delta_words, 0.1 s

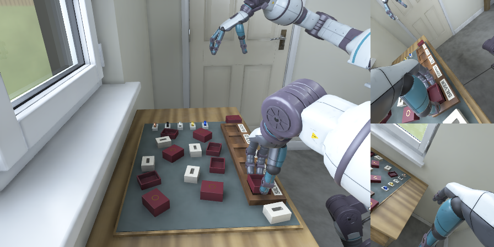R 200 187 1142, 0 100 0, -100 0 -5, 119, tips 21 -14 152, 30 130 154, 6 130 155. L 182 391 485, -9 99 -7, 3 -7 -100, 51, tips 22 -22 153, 34 -93 154, 9 -93 154. Base. Camera 452, -1 44 90, 100 1 0

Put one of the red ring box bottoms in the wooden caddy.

R right 0t500500500i500500500 L right 2 down 1 away 3 close 15t501482497i499509498m500509498 B500500500
